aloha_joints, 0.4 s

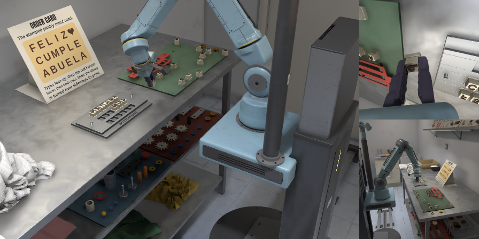R joints -3 30 27 119 -56 62 25, 454 105 925, -3 -35 -94, -27 91 -33, 17. Torso joints 502. Base. Camera -457 1304 1739, 46 -70 -55, -84 -54 -1
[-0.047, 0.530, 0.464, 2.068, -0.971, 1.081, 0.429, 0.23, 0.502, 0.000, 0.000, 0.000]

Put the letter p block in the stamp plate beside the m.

[-0.019, 0.629, 0.644, 1.924, -0.944, 1.092, -0.155, 0.14, 0.502, 0.000, 0.000, 0.000]
